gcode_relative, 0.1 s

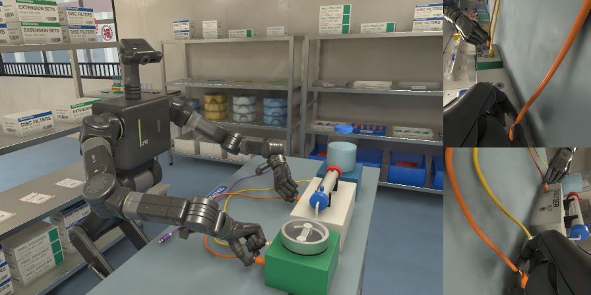R 661 -318 29, 56 -1 -83, 2 100 0, 0, tips 19 37 106, 19 52 108, 7 45 63, -10 43 56, -22 42 51. L 662 67 30, 74 -1 -67, 2 100 0, 0, tips 18 -37 106, 19 -52 107, 7 -45 63, -10 -43 56, -22 -41 51. Base. Camera 940 -1022 590, -45 84 -31, 89 46 -3

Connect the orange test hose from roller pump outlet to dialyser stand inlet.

T1 M100 (thumb) 0.2 1.1 -0.2
T1 M100 (index) 0.3 -1.0 -0.2
